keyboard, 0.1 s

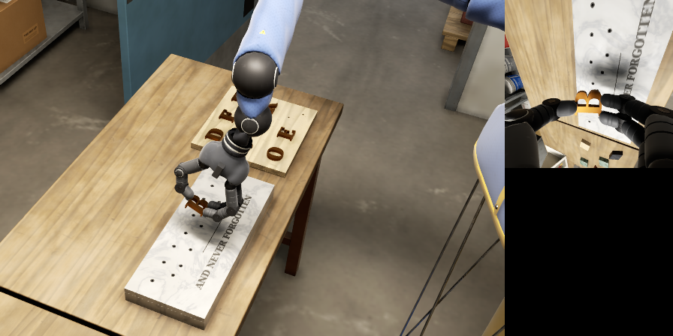R -38 1054 987, -40 91 -8, 86 34 -38, 34, tips 0 -30 159, 15 27 161, -15 28 161. Base. Camera 1182, 5 69 73, 100 -8 0

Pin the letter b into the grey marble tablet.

> a12 f3 s21 i1 l3 x15
